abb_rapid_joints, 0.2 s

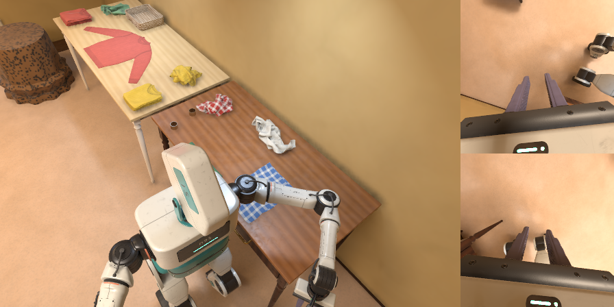R joints 91 42 -83 114 -87 96 91, 409 -160 913, 1 0 -100, -34 -94 0, 40. L joints 88 49 -81 102 -89 88 -7, 486 202 911, 9 -14 -99, -86 -51 -1, 36. Torso joints 308. Base. Camera 528 -199 2118, -51 38 -77, 56 82 3
T_ROB_R: MoveAbsJ [90.7,42.5,-83.4,113.7,-87.2,96.1,91.3], vmax, fine, tool0;
T_ROB_R: g_MoveTo 40.2;
T_ROB_L: MoveAbsJ [87.5,49.5,-80.7,102.4,-89.2,87.9,-6.8], vmax, fine, tool0;
T_ROB_L: g_MoveTo 36.2;
Set_torso [307.8];
Set_base [0.0,0.0,0.0];

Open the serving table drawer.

T_ROB_R: MoveAbsJ [90.7,42.2,-83.4,113.3,-87.3,96.2,91.3], vmax, fine, tool0;
T_ROB_L: MoveAbsJ [87.4,49.7,-80.6,102.5,-89.2,87.8,-6.8], vmax, fine, tool0;
Set_base [0.0,0.0,-0.6];
